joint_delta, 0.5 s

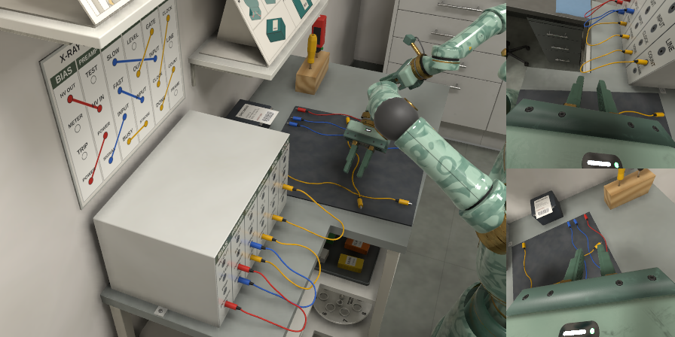R joints 149 46 -119 128 -139 80 -114, 571 -188 1030, 77 -1 -64, -1 -100 0, 26. L joints 136 1 -123 89 -127 146 -74, 497 141 964, -4 77 -63, 100 5 1, 26. Torso joints 191. Base. Camera 118 1194 1891, 42 -64 -65, -84 -55 0

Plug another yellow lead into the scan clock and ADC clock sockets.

R500500499501500499501500 L379435472287560586599500 B500500500
